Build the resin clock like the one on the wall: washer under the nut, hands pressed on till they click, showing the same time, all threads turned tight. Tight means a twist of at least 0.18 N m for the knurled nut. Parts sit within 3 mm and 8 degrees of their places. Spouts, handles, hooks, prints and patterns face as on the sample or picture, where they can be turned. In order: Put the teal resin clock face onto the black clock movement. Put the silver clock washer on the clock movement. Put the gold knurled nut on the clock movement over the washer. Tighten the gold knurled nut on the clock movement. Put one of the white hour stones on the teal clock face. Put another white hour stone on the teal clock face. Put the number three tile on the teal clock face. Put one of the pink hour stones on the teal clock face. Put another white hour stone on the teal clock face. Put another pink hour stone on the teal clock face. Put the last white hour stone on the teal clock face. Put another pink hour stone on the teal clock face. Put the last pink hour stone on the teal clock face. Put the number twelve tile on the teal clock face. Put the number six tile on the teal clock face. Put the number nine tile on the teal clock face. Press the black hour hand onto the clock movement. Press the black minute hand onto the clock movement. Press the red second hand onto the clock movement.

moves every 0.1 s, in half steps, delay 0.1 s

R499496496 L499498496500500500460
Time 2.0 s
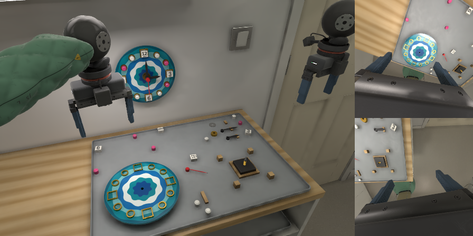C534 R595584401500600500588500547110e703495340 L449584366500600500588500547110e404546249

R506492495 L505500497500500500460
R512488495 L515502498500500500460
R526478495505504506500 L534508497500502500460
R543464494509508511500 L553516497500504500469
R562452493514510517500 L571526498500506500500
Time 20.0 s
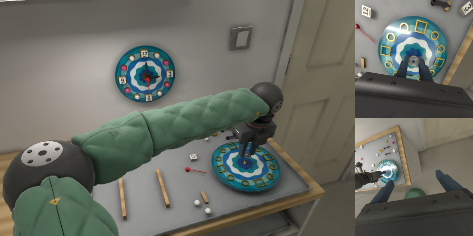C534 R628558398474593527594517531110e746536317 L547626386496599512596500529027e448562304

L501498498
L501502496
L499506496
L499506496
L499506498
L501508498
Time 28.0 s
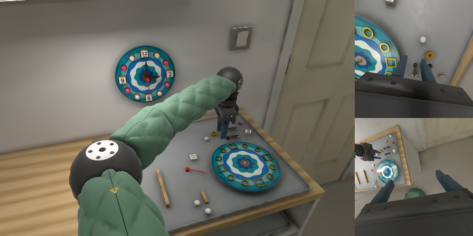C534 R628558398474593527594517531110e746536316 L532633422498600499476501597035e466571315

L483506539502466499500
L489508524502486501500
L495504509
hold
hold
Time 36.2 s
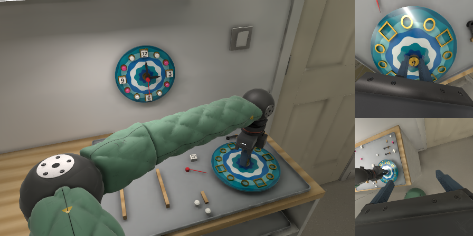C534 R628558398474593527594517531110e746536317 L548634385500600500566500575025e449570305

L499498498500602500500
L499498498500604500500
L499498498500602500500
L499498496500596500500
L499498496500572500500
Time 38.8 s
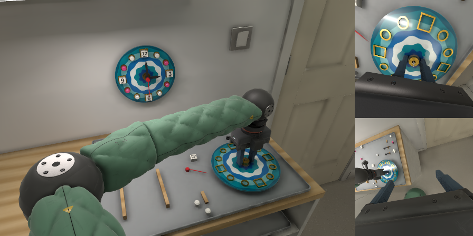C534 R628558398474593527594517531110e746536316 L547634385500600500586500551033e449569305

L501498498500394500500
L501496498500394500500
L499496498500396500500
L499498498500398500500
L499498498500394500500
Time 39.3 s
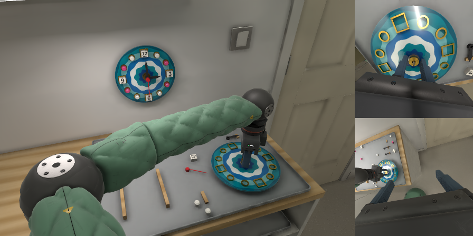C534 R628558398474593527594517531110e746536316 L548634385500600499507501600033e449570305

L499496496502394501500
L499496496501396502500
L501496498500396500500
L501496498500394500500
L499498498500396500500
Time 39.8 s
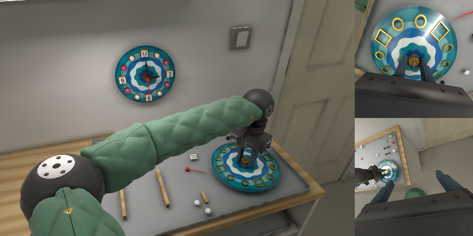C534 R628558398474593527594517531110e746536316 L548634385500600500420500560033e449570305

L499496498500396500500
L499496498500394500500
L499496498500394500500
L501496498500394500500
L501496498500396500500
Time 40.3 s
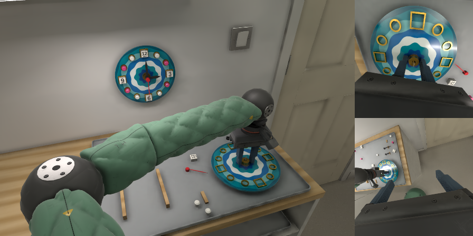C534 R628558398474593527594517531110e746536316 L547634385501600499403500476033e449571305

L499496498500396500500e510502507
L499496498500396500500
L499496498502396501500
L499500496499396502500
L499496498500394500500
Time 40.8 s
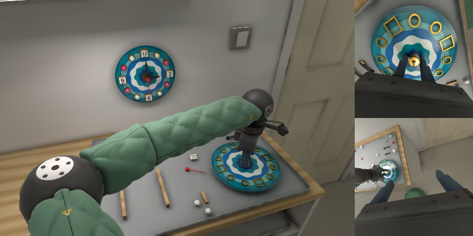C534 R628558398474593527594517531110e746536317 L547634385500600500465500406033e449571305

L501496498500418500500
L501496498500460500500
L501496496500490500500
hold
hold
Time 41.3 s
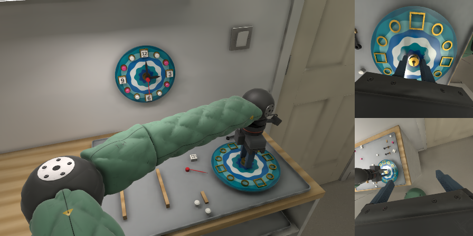C534 R628558398474593527594517531110e746536317 L548634385500600500512500401033e449571305

L499498498500502500467
hold
hold
hold
hold
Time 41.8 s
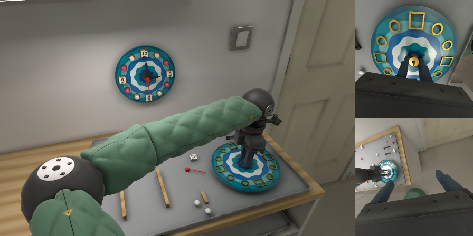C534 R628558398474593527594517531110e746536317 L548634385500600500512500401025e449571305

hold
L499496498500502500500
L499496498500508500500
L499496498500534500500
L499496498500576500500
L499496498500602500500
L499496498500608500500
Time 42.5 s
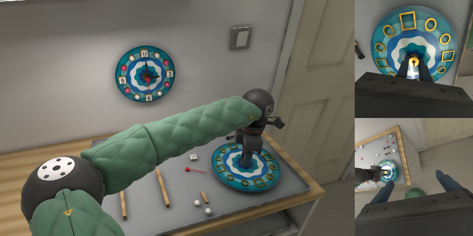C534 R628558398474593527594517531110e746536317 L548634385500600500473500404025e449571305

L499496498501612498500
L501496498501612498500
L501496498500612500500
L501498496502612501500e510500507
L499496496501610498500
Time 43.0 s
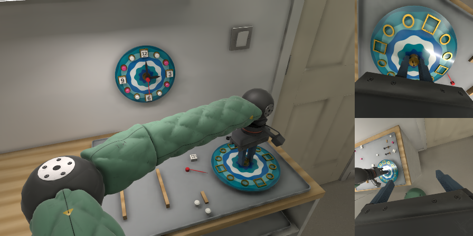C534 R628558398474593527594517531110e746536317 L548634385500600499406500465025e449571305

L499496498500612500500
L499496498500612500500
L499496498500612500500
L499496498501612498500
L499496498500612500500
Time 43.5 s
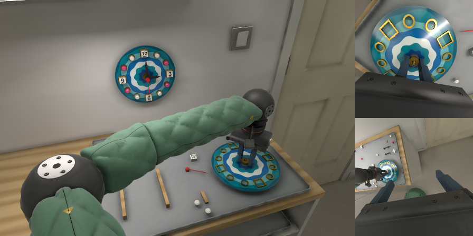C534 R628558398474593527594517531110e746536317 L548634385500600500423500563025e449570305

L501496498500610500500
L501498498500612500500
L501498496500614500500
L499498496500614500500
L499498496498612499500
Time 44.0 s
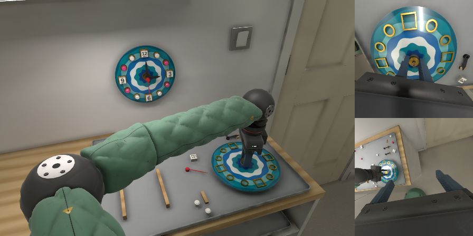C534 R628558398474593527594517531110e746536317 L548634385500600500527500596025e449570305

L499498496498610499500
L499498496500612500500
L499498496500612500500
L499498496500614500500
L499498496500612500500
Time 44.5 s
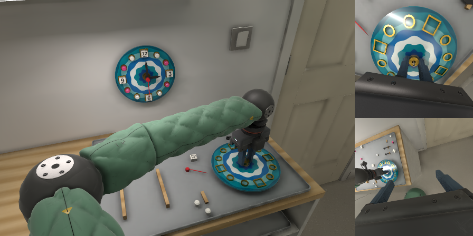C534 R628558398474593527594517531110e746536317 L548634385500600500594500535025e449570305

L499498498500614500500
L499498498499612502500
L499498498500588500500
L499498498500542500500
hold
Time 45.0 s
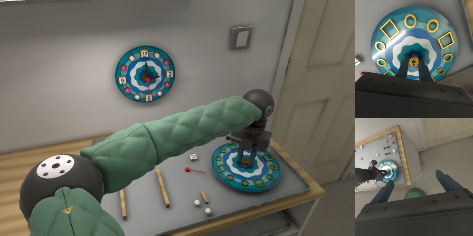C534 R628558398474593527594517531110e746536317 L548634385501600500580499439025e449570305

hold
L499498498500500500510
L499498498500500500508
hold
hold
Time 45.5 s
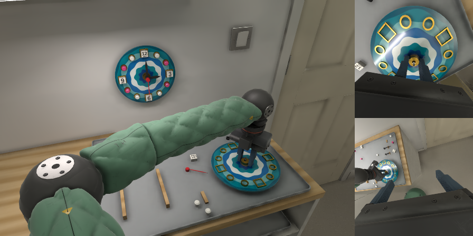C534 R628558398474593527594517531110e746536317 L547635385500600500579500438033e449570305

L501496496500492500500
L501496496500456500500e510500507
L499496496500418500500
L499496498500398500500
L499498498500394500500
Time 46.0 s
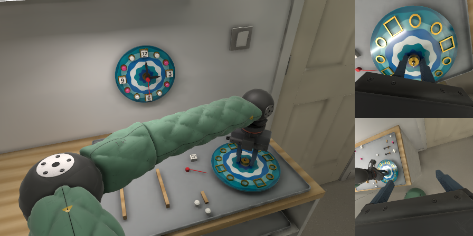C534 R628558398474593527594517531110e746536317 L548634385500600500597500474033e449570305

L501496498500392500500
L499496498500394500500
L499496498500396500500
L499496498500394500500
L501496496500394500500e510502507
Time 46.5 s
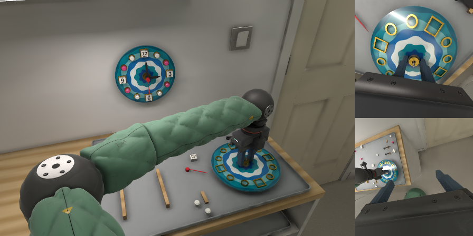C534 R628558398474593527594517531110e746536317 L547634385500600500575500566033e449570305

L501496496500394500500
L499496498500394500500
L499498498500396500500
L499496498500396500500
L499496498500396500500
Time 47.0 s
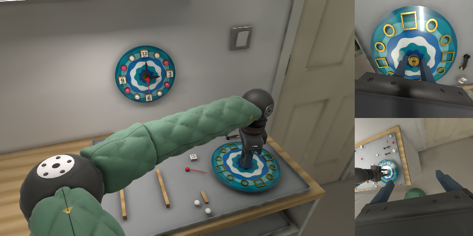C534 R628558398474593527594517531110e746536317 L548634385500600500496500600033e449570305

L499496498500394500500
L501496498500396500500e510504507
L501496496500394500500
L499496496502394501500
L499498498500396500500
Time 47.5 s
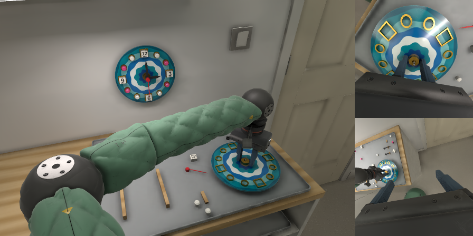C534 R628558398474593527594517531110e746536317 L548634385501600500414501552033e449570305

L499498498500396500500
L499496498500396500500
L501496498500396500500e510500507
L501496498500396500500
L499496498500396500500
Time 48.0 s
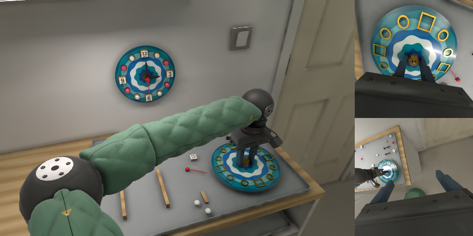C534 R628558398474593527594517531110e746536317 L548634385501600500409501458033e449570305

L499498496500396500500
L499496498500396500500
L499496498500394500500
L499496498500402500500
L501498496500440500500
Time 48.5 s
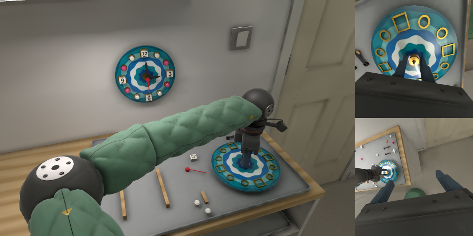C534 R628558398474593527594517531110e746536317 L547634385500600500494500400033e449571305

L501498498500480500500
hold
L499496498
L499496496500500500467
hold
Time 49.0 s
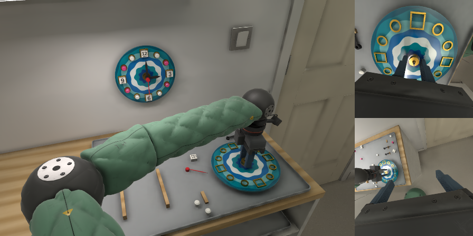C534 R628558398474593527594517531110e746536317 L548634385500600500512500401033e449571305

hold
hold
L501496498500502500500
L501496498500506500500
L499496498500518500500
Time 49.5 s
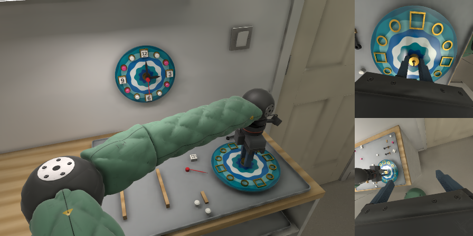C534 R628558398474593527594517531110e746536317 L548634385500600500511500401025e449571305

L499496498501554498500
L499498498500590500500
L499498498500610500500
L501498498500610500500
L501498498500612500500
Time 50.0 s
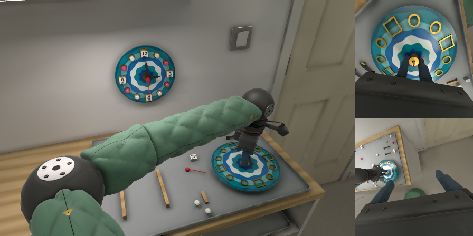C534 R628558398474593527594517531110e746536317 L548634385500600500446500416025e449571305

L499498498500614500500
L499498498501614498500
L499498498500612500500
L501498498500612500500
L501498498501608498500
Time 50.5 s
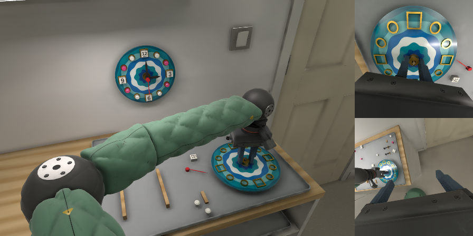C534 R628558398474593527594517531110e746536317 L548634385500600500400500506025e449571305

L501498498501582498500
L499498498500552500500
L499498496500538500500
L501498496501536498500e505498504
L501498498501536498500
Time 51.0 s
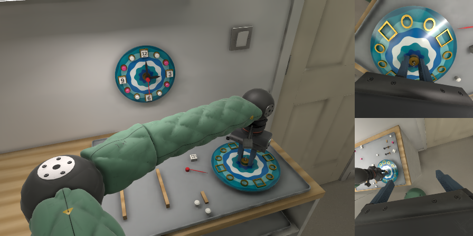C534 R628558398474593527594517531110e746536317 L548634385500600500424500565025e449570305

L501498498500540500500
L499498498500564500500
L499498496500594500500
L499498496500610500500
L501498496500612500500
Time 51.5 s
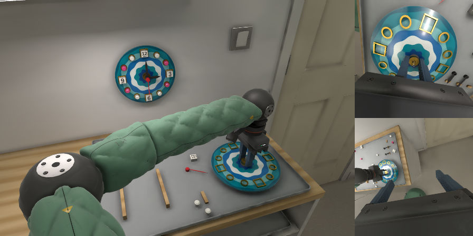C534 R628558398474593527594517531110e746536317 L548634385500600500472500596025e449569305

L501498498500614500500
L501498498500610500500
L499498496500614500500
L499498496500612500500
L499498498500612500500
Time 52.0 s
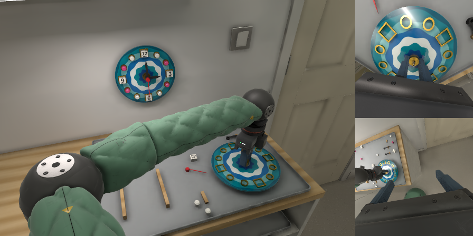C534 R628558398474593527594517531110e746536317 L548634385500600500570500572025e449570305

L499498498500612500500
L499498496500612500500
L499498496500610500500
L499498498500584500500
L499498498500554500500
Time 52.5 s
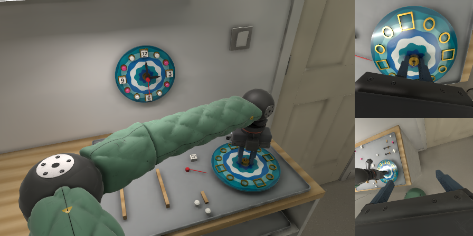C534 R628558398474593527594517531110e746536317 L548634385500600500596500473025e449570305

L499498498500538500500
L499498498500538500500
L499498498500536500500
L499498498500534500500
L499498498500524500500
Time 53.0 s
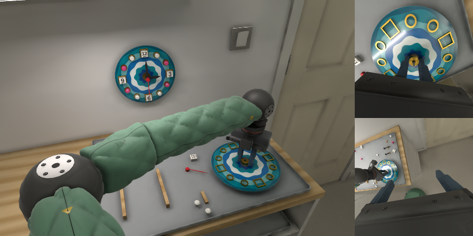C534 R628558398474593527594517531110e746536317 L548634385500600500581500442025e449570305

hold
hold
L499498496500500500510
L499498496500500500508
hold
hold
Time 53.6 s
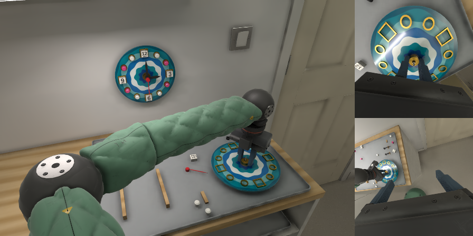C534 R628558398474593527594517531110e746536317 L548634385500600500578500438035e449570305

L501496498500496500500
L501496498500464500500
L501496498500424500500
L499496498500402500500e510504507
L499496498500396500500
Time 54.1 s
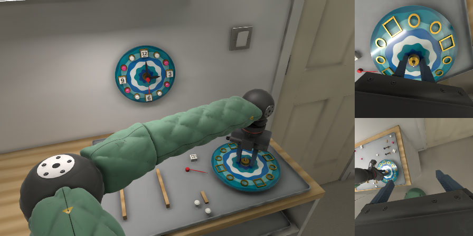C534 R628558398474593527594517531110e746536317 L548634385500600500592500462033e449570305

L499496498500394500500
L499498498500392500500
L499498498500396500500
L499498496500394500500
L501496496502396501500e510502507
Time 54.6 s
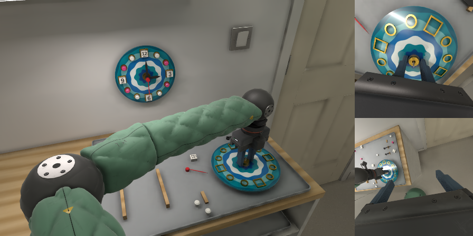C534 R628558398474593527594517531110e746536317 L547634385500600499583500556033e449570305

L501496498502396501500
L499496498500394500500
L499498498500394500500
L499496498500392500500
L499496498500394500500e510506507
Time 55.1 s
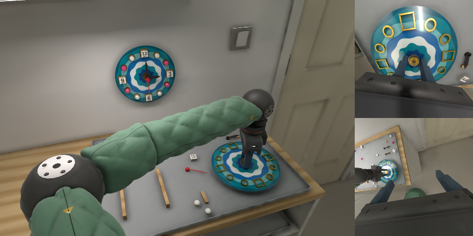C534 R628558398474593527594517531110e746536317 L548634385500600500491500600033e449570305

L499496498500394500500
L501496496502396501500
L501498496502396501500
L499498498500394500500e510506507
L499496498500394500500
